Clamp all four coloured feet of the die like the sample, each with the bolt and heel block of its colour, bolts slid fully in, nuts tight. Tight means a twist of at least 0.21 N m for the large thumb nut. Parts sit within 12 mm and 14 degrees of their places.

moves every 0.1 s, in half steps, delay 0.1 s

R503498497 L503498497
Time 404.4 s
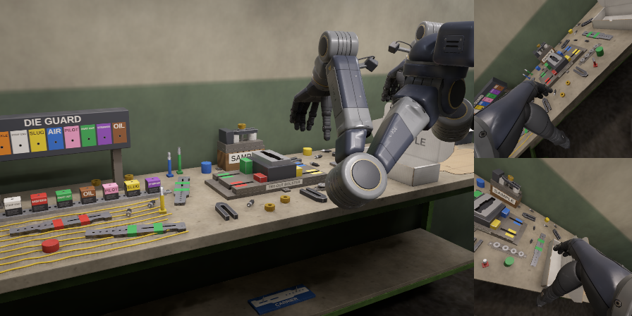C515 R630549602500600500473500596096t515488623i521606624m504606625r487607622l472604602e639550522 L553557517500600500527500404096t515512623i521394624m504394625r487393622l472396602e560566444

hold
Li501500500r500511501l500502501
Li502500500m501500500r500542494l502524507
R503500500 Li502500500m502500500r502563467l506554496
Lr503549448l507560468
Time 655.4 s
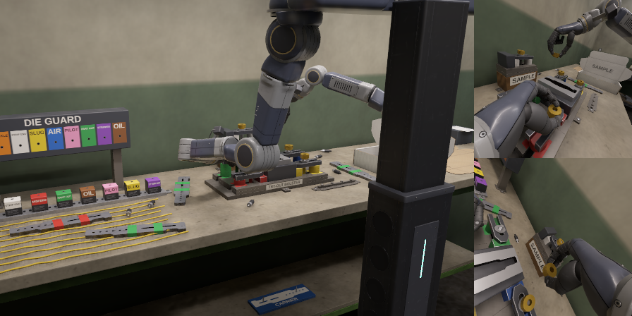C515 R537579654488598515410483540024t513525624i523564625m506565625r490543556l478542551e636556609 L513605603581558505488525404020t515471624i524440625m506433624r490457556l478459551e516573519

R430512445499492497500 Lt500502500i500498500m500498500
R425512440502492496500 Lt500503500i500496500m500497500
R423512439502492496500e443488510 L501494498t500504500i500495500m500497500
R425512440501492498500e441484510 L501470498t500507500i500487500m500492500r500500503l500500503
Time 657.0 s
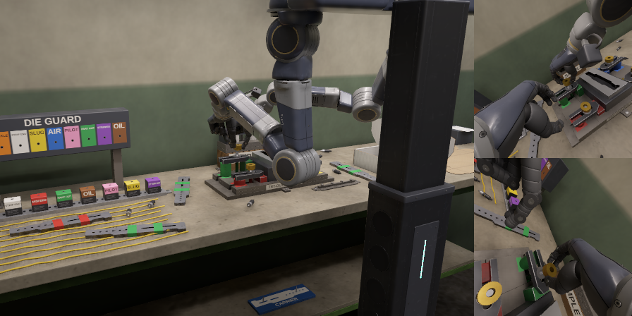C515 R502593626491599514405487529024t514526624i523564625m506565625r490543556l478542551e609554609 L496580589514596523534517408039t515480624i524426625m507426625r490460565l479461559e540576505

L483480484485478524500
L489488490491488513500
hold
L502500496
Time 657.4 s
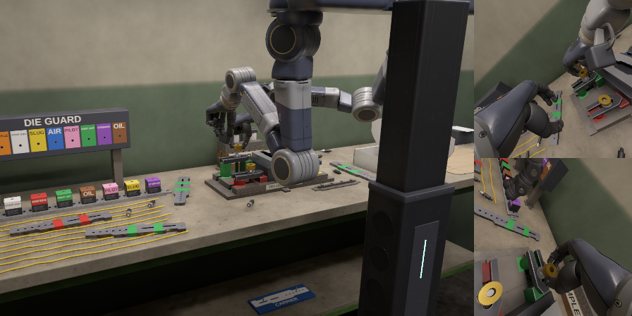C515 R502593626491599514405487529024t514526624i523564625m506565625r490543556l478542551e609554609 L491575586493599513547515413039t515480624i524426625m507426625r490460566l479461559e539576504

hold
hold
R500500500
R498502499
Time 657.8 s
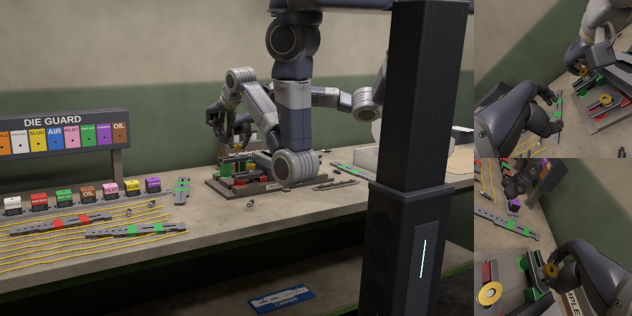C515 R502593626491599514405487529024t514526624i523564625m506565625r490543556l478542551e609554609 L491575585493599513547515413039t515480624i524426625m507426625r490460566l479461559e539576504

hold
R501500498
R501502498
R501504498
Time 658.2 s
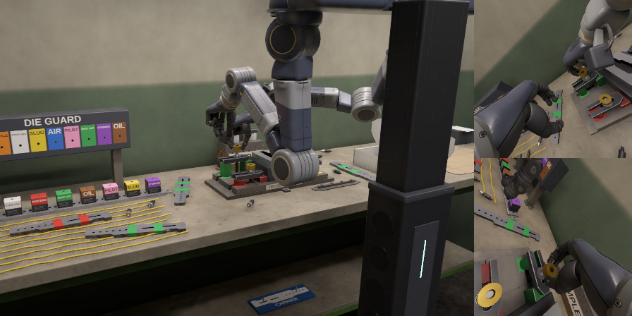C515 R501594626491599514405487529024t514526624i523564625m506565625r490543556l478542551e609554609 L491576586493599513547515413039t515480624i524426625m507426625r490460566l479461559e539576504

R503504499
R503504499
hold
R502500496
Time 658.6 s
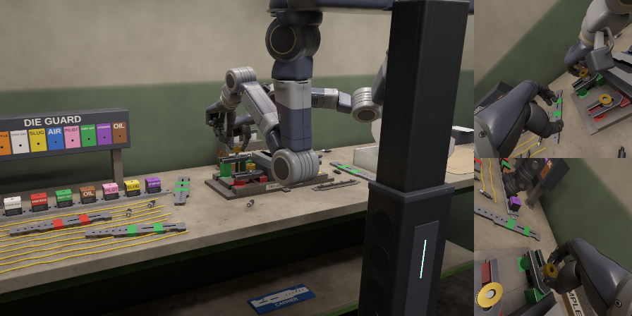C515 R501595627491599514405487529024t514526624i523564625m506565625r490543556l478542551e609554608 L491575585493599513547515413039t515480624i524426625m507426625r490460566l479461559e539576504

hold
hold
R503506499
R503512499500506500500
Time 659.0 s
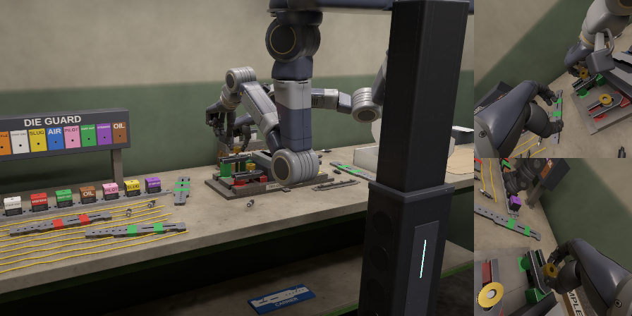C515 R501596626491599514405487529024t514526624i523564625m506565625r490543556l478542551e609554608 L491575585493599513547515413039t515480624i524426625m507426625r490460566l479461559e539576504

R501510498500538500500
R498502499500572500500e454508471
R499502497501594498500
R500502500501604498500
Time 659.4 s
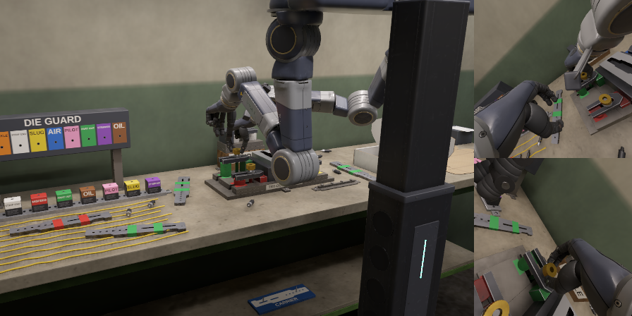C515 R501597627496599516421487560024t514526624i523564625m506565625r490543556l478542551e605556604 L491575585493599513547515413039t515480624i524426625m507426625r490460566l479461559e539576504

R501502498500580500500
R504500497500538500500
R505500498501512498500
L504498500
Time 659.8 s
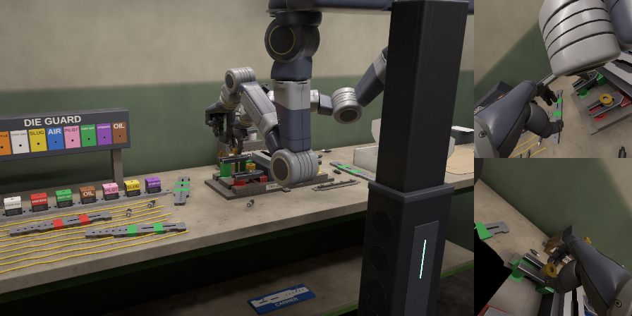C515 R501597627504599516456487589024t513526624i523564625m506565625r490543556l478542551e591553598 L491576585493599513547515413039t515480624i524426625m507426625r490460566l479461559e539576505

Rt502519495 Lt500502500i500499500m500498500
Rt501509498i499495499m500496499 Li500498500
R503502499498498499500t500499500i500501500m500500501
Rt500499500i500502500m500502500
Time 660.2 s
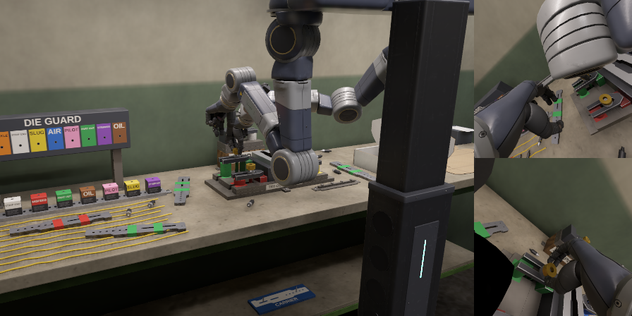C515 R501597627504599517456487589025t513525624i523564625m506565625r490543556l478542551e590553598 L491575585493599513547515413042t515482624i524425625m507424625r490460566l479461559e539576505

Rt500498500i500503500m500503500
R503482499t500497500i500504500m500504499
R503454499t501492500i500510500m500509500r500499502l500499501e495486513
R512442507499488502500t501494500m500508500r500499504l500499503e518492525
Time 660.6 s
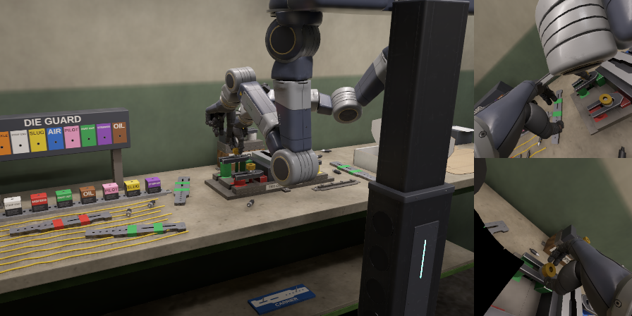C515 R501595627505599516456488589032t513522624i524569626m506569625r490543556l478541551e590553598 L491576586493599513547515413043t515482624i524424625m507424625r490460566l479461559e539576505

R533452515497470501500t501497500r501497505
R549472523496456500500r500499506l501499505 L511506506498490499500
R556484527496448500500t501500500 L522516514496476498500
R558492528496446500500r500501503l500500503 L534528522495462497500
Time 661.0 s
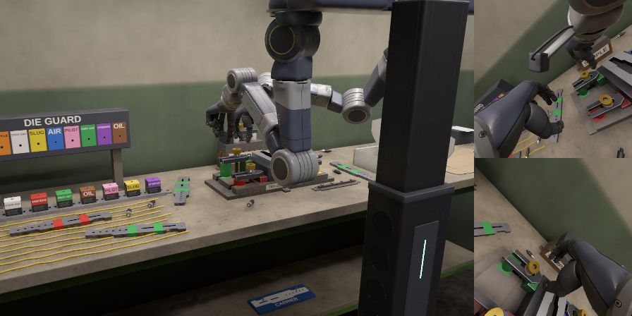C515 R508587630501599514436490576044t514517624i524576626m506576626r490540563l478540556e600554604 L492577586493599512552514416043t515482624i524424625m507424625r490460566l479461559e539576504

R558492528496444500500r500500502l500500502 L539536529495452497500
R556492527494444499500r500500502e574502519 L541538533496446495500
R556492527494446499500e565492523 L541538533496444495500
R555492529495446497500l501500501 L540538532497442494500
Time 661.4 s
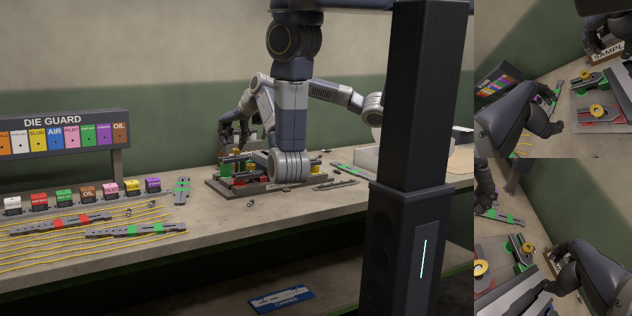C515 R520585636496599510410492544044t515517624i524576626m506576626r490541565l478540558e618558607 L500585593493600505579509439043t515482624i524424625m507424625r490460566l479461559e535576506

R553494528495444497500 L540540532497442494500
R553494528496444498500l500499501 L541538530498442495500e451484580
R554492526497444496500 L541538530499444493500
R555492524496444495500 L534532525499450493500
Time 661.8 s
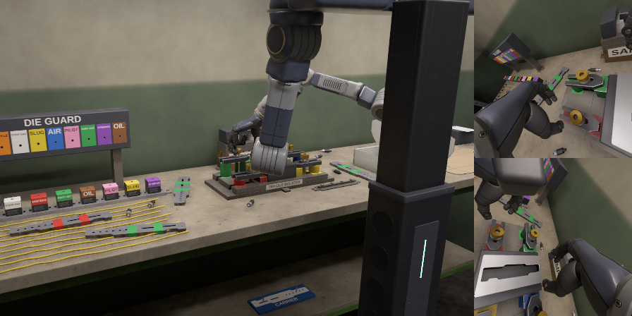C515 R530584642495600505401495510044t515517624i524576626m506576626r490541566l479539559e628554612 L508592599495600501596505472043t515482624i524424625m507424625r490460566l479461559e524575520

R552492525496444495500 L528524519499462493500
R552492525498446495500 L517514511500476496500
R552492525498446495500 L505506503
R549506523497448496500
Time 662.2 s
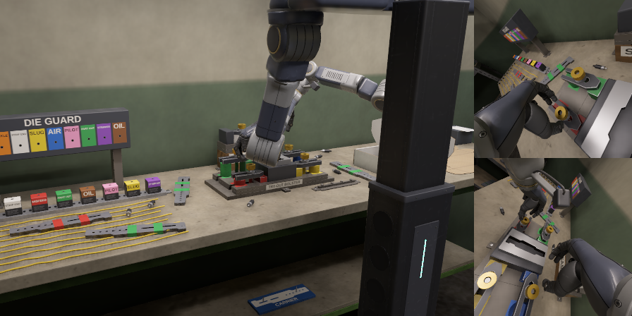C515 R542583648497600501405498469044t515517624i524576626m506576626r490541566l478539560e630548618 L514598604499600500600501501043t515482624i524424625m507424625r490460566l479461559e522572532

R543532518499452497500
R532550512502466496500
R515554506502482496500
R504540500
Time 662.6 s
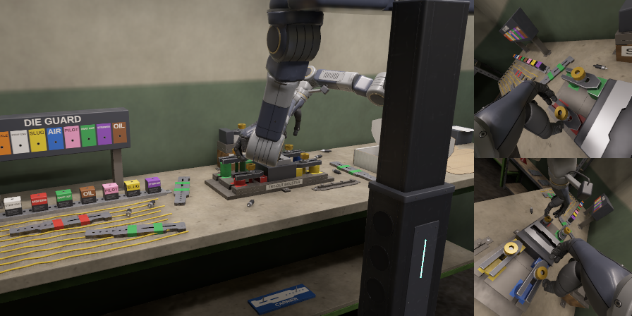C515 R551590653500600500421500438044t515517624i524576626m506576626r490541566l478539560e626543621 L514598604500600500600500502043t515482624i524424625m507424625r490460566l479461559e522572532

hold
hold
hold
hold
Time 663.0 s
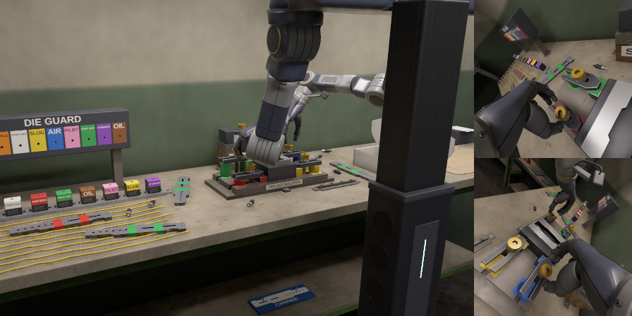C515 R552594653500600500422500437044t515517624i524576626m506576626r490541566l478539560e625544621 L514598604500600500600500501043t515482624i524424625m507424625r490460566l479461559e522572532

R499500497 L501500498
L499502497
hold
R499498497
hold
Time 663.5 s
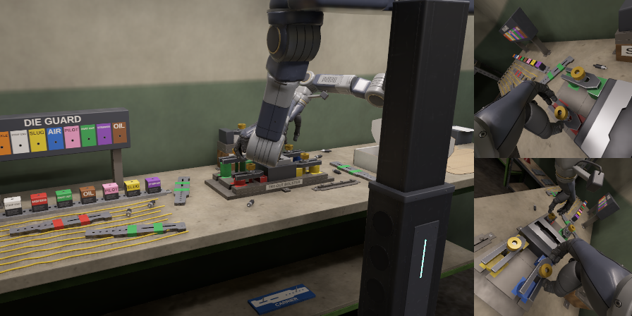C515 R551594654500600500422500437044t515517624i524576626m506576626r490541566l478539560e625544621 L514599604500600500600500501043t515482624i524424625m507424625r490460566l479461559e522572532

hold
R499512497i500499500m500499500 L501512498t500498500i500503500m500502500
R499526497t501506499i500497499m500497499l501500499e496500500 L501526498t500494500i500502500
R500530496t500503500i500497500m500497500l501500500 L501530498t500498500i500502500
R501524498t500506499i500497499m500497499l500501499 L501526498t500494499i500502500m500503500
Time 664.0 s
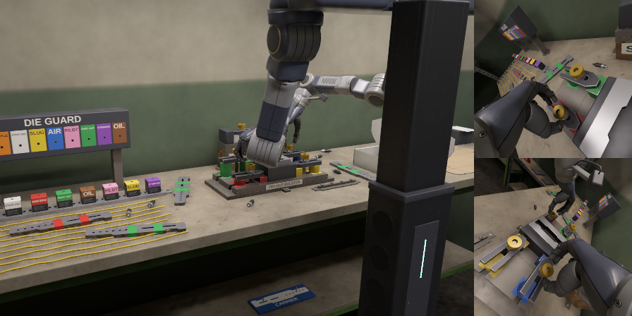C515 R551597653500600500422500437042t515519624i524575625m506575625r490541566l478539560e624544620 L514602604500600500600500501039t515480624i524426625m507426625r490460566l479461559e522572531

R501514498t500499500i500499500m500499500l500501500 L501514498t499502500i500501500m500501500
hold
Rt500498501l500500501
R500498496
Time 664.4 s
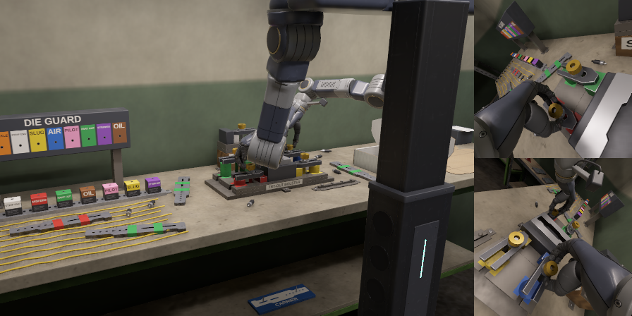C515 R551601654500600500422500437036t515522624i524573625m506573625r490541566l479539559e624544620 L514605604500600500600500501035t515478624i524427625m507427625r490460566l479461559e523573530

L501500498
Rt500504500i500497500m500496500 Lt500496500i500503500m500503500
Rt500505500i500496500 Lm500504500
R499496497t500505500m500495500 Lt500496500i500504500m500504500
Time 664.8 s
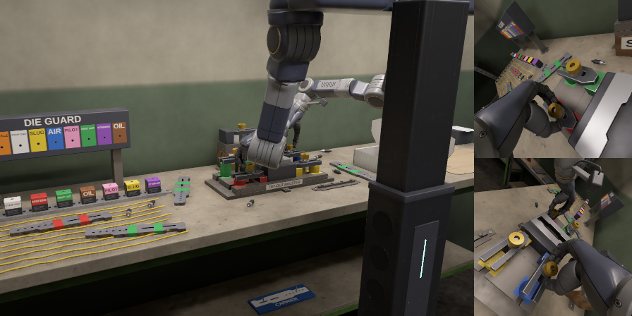C515 R551601653500600500422500437034t515522624i524571625m506571625r490541566l478539560e624545620 L514605604500600500600500501034t515478624i524429625m507429625r490460566l479461559e523573530

R499496497500498500500t500504500i500496500m500495500 L499498497500498500500t500496500i500503500m500504500
Rt500504500i500496500m500495500 Li500504500m500504500
Rt500499500m501500500 Lt500496500m500504500
R502500496500508500500m500501500 L501500498500508500500t500501500i500504500m500499500
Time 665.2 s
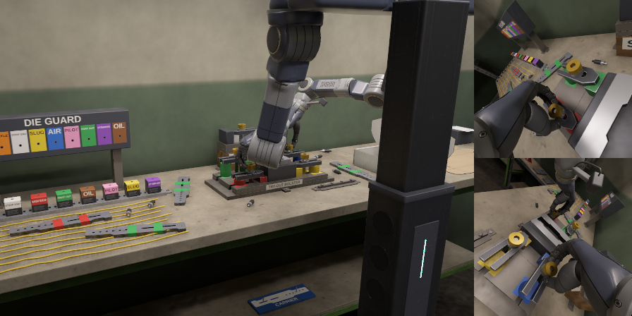C515 R551600653500600500422500437026t515526625i524567625m506567626r490541566l478539560e624544620 L514605604500600500600500502027t515475624i524433625m507433625r490460566l479461559e523572530

R502500496500544500500t500509498i500498499m500496498r500500499l501500499 L501500498501546498500t501493499i499502500m499503499
R504500497500582500500t501517496i499494499m499492498r500500497l501500497 L500502496501586498500t501485496i499505499m499507498r500500497l500500498
R503498495502598501500t501517495i499494498m500491497 L501500494500602500500t502478493i499507497m499510496
R500496496502598501500t502515496i499493498r500500497l501500497e549550442 L501498494502602501500t500480494i499508497r500500497l501500497
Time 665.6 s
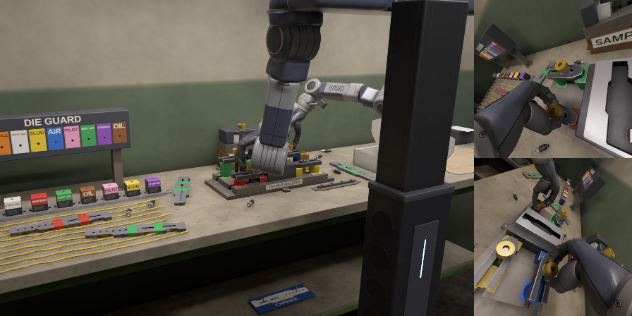C515 R551601654501600500404501473024t515528624i524566625m506567625r490541564l479539558e631551615 L514606604501600499592499461023t516472624i523434625m506433625r490460564l479461558e524575521

R497498496500592500500t502516495i499492498m500490496r500500497l501500498 L499498497503598499500t500481494i499510497m500512496r500500497
R497498496499588502500t502519495m499488496l500500498 L498498499503594499500r500500497l501500498
R499498497500588500500t502520494i499491498r500500497l500500498 L498498499502592501500t499481494r500500497l500500498
R499498497500588500500l500500498 L499498497502592501500
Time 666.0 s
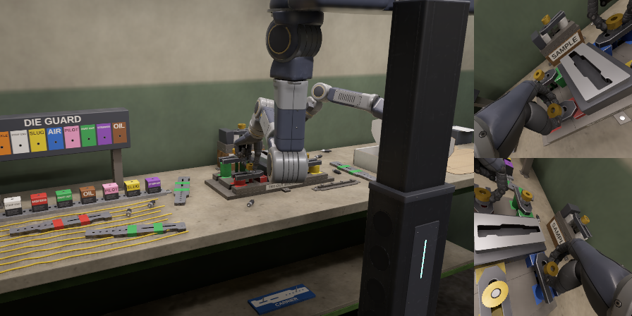C515 R551601653500600500408500540023t515528624i524565625m506567625r490540561l479540555e639561602 L514606604500600499543499410022t516471624i524434625m506434625r490460561l479461555e534576506

R499498497500588500500r500501497l500501498 L499498497503594499500r500499497l500500498
R499498497498594499500 L496498498501600498500
R499498497499600497500e449504503 L498498499500606500500l500499498
R499498497501604498500m500488495r500501498l500501498 L498498499500610500500
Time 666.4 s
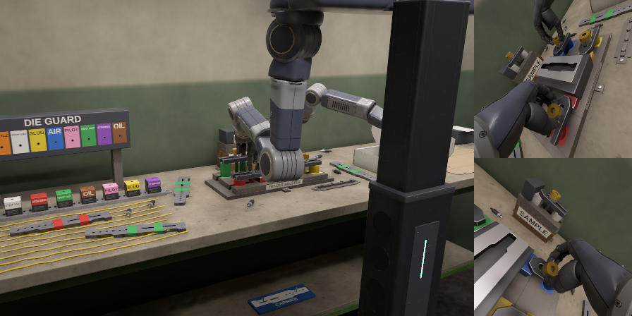C515 R551601653499600499454501589023t515528624i524565625m506567626r490541558l479540553e633567594 L514606604500600499473499404022t516472624i524435625m506434625r491459558l479460553e531576509

R499498497501606498500 L499498497501610498500r499499499e402474561
R499498497499606497500 L501498498501610498500
R501498498499604497500t503520494r499501499 L501498498500610500500t499481494r500499499l500499499
R502498496499604497500e403454530 L501498498500610500500
